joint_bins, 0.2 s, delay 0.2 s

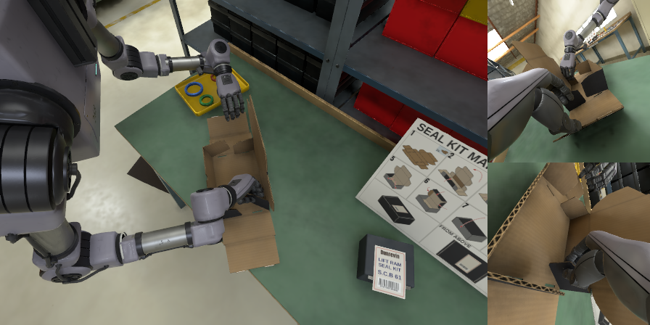R joints -27 -2 109 -148 44 88, 345 -102 47, 47 -21 -86, 43 90 1, 0, tips 13 41 122, 21 54 125, 5 51 124, -11 50 120, -28 47 109. L joints -2 26 74 -90 91 72, 349 216 89, -1 -46 -89, 2 89 -46, 42, tips 14 -14 125, 23 -71 126, 5 -71 125, -13 -71 122, -33 -71 110. Torso joints 617. Base. Camera 275 -453 841, 8 52 -85, 96 -26 -6

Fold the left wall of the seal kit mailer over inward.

128 127 128 128 128 128 0 128 128 128 128 128 128 128 128 128 128 128 128 128 128 128 128 128 128 128 128 128 56 128 127 128 128 128 128 128 128 128 128 128 128 128 128 128 128 128 128 128
